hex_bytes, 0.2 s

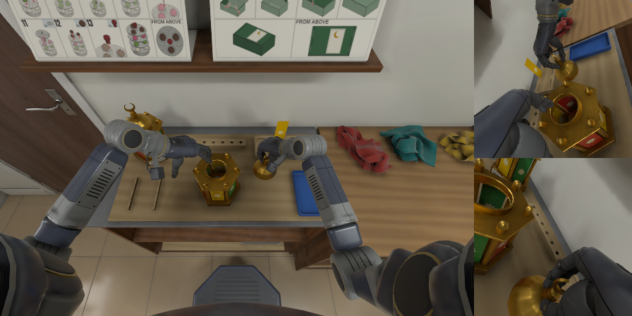R 107 661 408, 0 100 1, -61 -1 79, 14, tips 16 31 124, 23 59 125, 6 60 125, -10 43 56, -22 42 51. L -141 576 334, 0 100 -1, -87 0 -49, 96, tips 15 12 123, 23 -106 124, 6 -106 125, -10 -40 66, -22 -39 60. Base. Head 0 57. Camera 818, 0 84 54, 100 0 0

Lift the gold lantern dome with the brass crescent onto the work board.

8017F89BB7FF807704FFF80080080080080080080080080080080080080080080086B612882800800800000800800800800800800800800800800800800800800800800800800800800
